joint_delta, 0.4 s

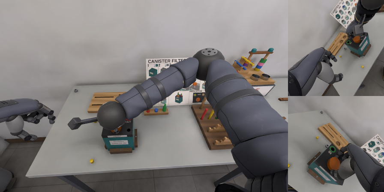R joints 95 19 -102 122 53 -90 110, 445 -3 172, 0 0 -100, 100 -7 0, 25, tips 10 19 124, 16 73 125, 6 45 63, -10 43 56, -22 42 51. L joints 65 67 -43 132 85 -79 21, 420 200 292, 0 0 -100, -76 65 0, 28, tips 15 -17 124, 15 -77 125, 7 -44 74, -10 -40 66, -21 -39 59. Torso joints 768. Base. Head -18 44. Camera 129 -26 623, 69 -23 -69, -32 -95 0

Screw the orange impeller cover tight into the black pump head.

R500493502495506491508485t518529491i502475493m500499501r500499500l500500500 L498503501499502503497501t500500500m500499499r500500500l500500500 B500500500 E563510
